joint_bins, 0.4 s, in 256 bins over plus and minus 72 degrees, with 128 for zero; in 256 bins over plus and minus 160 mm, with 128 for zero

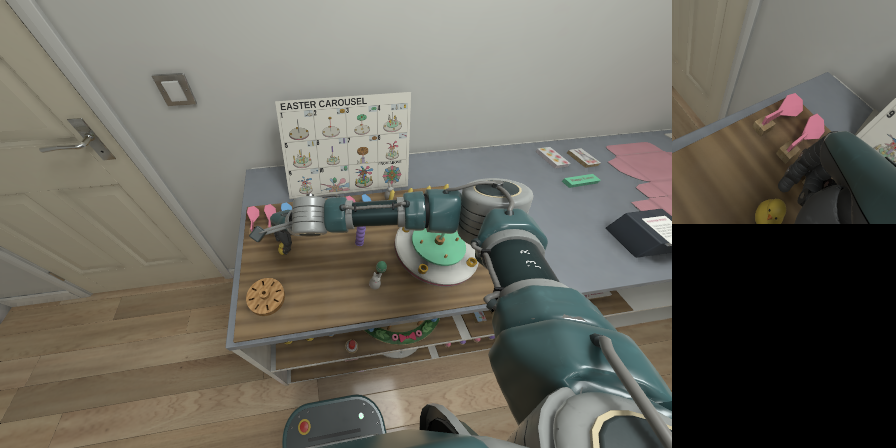R joints 72 28 -96 102 41 -52 70, 526 77 51, -8 17 -98, 92 38 0, 19, tips 15 23 124, 15 71 125, 6 44 74, -10 40 66, -22 39 59. Torso joints 754. Base. Camera 129 -14 619, 61 -9 -79, -15 -99 0

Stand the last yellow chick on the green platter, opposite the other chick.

127 128 128 127 127 129 128 37 128 132 128 128 125 128 128 128 128 128 128 128 128 128 128 128 128 128 128
